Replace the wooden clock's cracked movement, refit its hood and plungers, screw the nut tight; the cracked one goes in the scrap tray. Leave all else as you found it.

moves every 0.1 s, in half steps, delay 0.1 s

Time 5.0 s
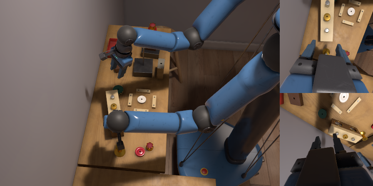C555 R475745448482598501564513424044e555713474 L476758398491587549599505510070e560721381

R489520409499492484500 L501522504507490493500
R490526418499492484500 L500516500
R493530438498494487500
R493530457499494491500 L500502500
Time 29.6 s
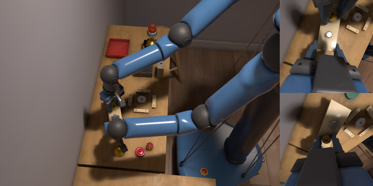C555 R472769424500600500585500553038e541695461 L476775403491585552599500517055e561722382

R502500499500600500500
R502500499500602500500
R500498500500600500500
R501498502500600500500
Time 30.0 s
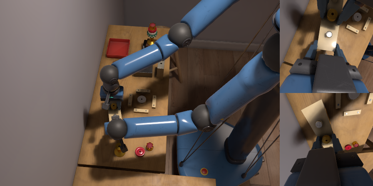C555 R472769424500600500598500479038e541695461 L476775403491585552599500517055e561722382

R501500502500594500500
R500500500500558500500
hold
hold
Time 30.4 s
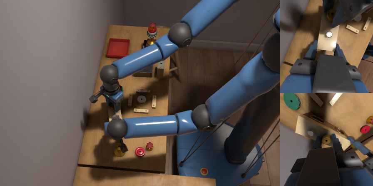C555 R472769424500600500572500431038e541694461 L476775403491585552599500517055e561722382

R502500499500500500500
hold
R501498502500500500462
hold
hold
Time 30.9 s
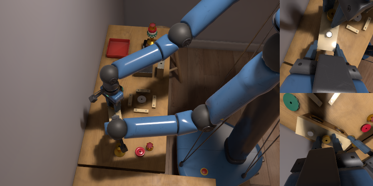C555 R472769424501600500572500431038e541695461 L476775403491585552599500517055e561722382

hold
hold
hold
R500500500500494500500
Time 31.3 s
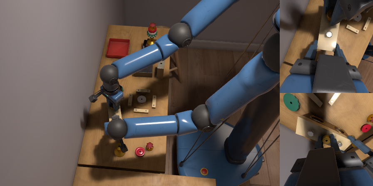C555 R472769424501600500572500431027e541695461 L476775403491585552599500517055e561722382

R500500500498458501500
R500500500498418501500
R502500499501402502500
R502500499501400502500
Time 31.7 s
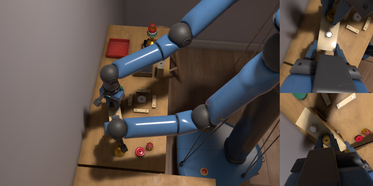C555 R472769424500600500597500475027e542695461 L476775403491585552599500517055e561722382

R502500499500400500500
R502500499500400500500
R502500499500400500500
R502500499500398500500
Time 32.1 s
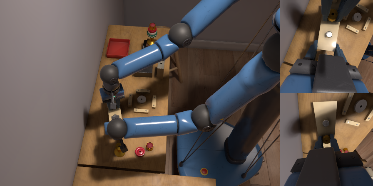C555 R472769424500600500587500549027e542695461 L476775403491585552599500517055e560722382

R502500499500398500500
R502500499500400500500
R502500499500400500500
R502500499500400500500
